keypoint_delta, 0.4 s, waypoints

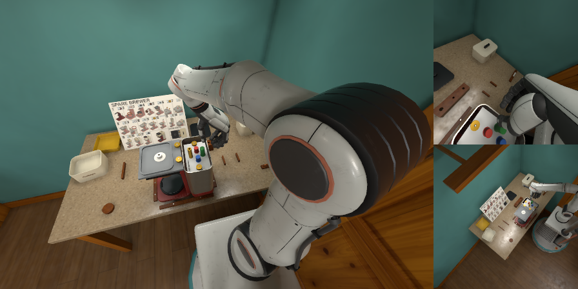R -36 528 472, -25 96 -8, 92 26 28, 17, tips 22 47 176, 30 85 178, 6 85 178, -18 86 173, -40 89 155. Base. Camera 827, 0 77 64, 100 0 0

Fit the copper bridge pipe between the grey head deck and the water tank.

R501494501494498497502502499t500500500i500500500m500499499r500500500l500500500 B500500500
